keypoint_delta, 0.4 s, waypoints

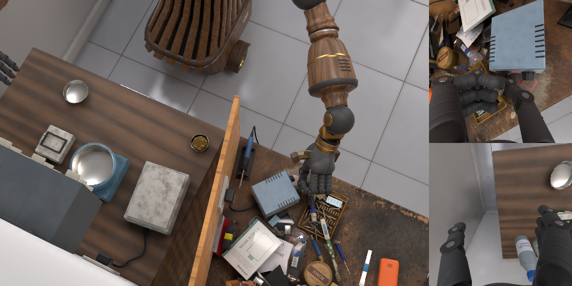R -694 1406 712, 0 100 0, 90 0 -43, 126, tips 0 -75 145, 23 74 147, 0 74 147, -23 74 147. L 174 1522 376, -32 76 -56, -35 45 82, 0, tips 0 0 145, 23 -11 108, 0 -12 108, -23 -11 108. Camera 2329, -4 95 32, 100 5 0

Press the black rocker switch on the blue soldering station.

R500501499 L494499497501501500501501500t500500500i500500500m500500500r500500500
